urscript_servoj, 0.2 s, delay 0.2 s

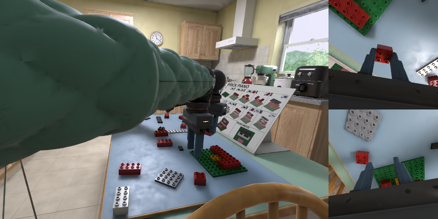R joints 96 16 -94 88 -85 88 -129, 805 109 82, 0 0 -100, -35 94 0, 43. L joints 79 45 -70 87 81 -102 -87, 882 316 77, 0 0 -100, -79 61 0, 31. Torso joints 512. Camera 761 -355 309, -11 97 -22, 99 12 3
servoj([1.6697, 0.2783, -1.6328, 1.5299, -1.4880, 1.5349, -2.2506]) # right
rq_move(155) # right
servoj([1.3821, 0.7861, -1.2181, 1.5245, 1.4166, -1.7742, -1.5270]) # left
rq_move(184) # left
set_torso([0.512])

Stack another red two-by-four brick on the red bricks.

servoj([1.6787, 0.3768, -1.6300, 1.8137, -1.4912, 1.5247, -1.9879]) # right
rq_move(145) # right
servoj([1.3965, 0.7361, -1.2262, 1.5592, 1.4277, -1.7878, -1.7121]) # left
rq_move(254) # left
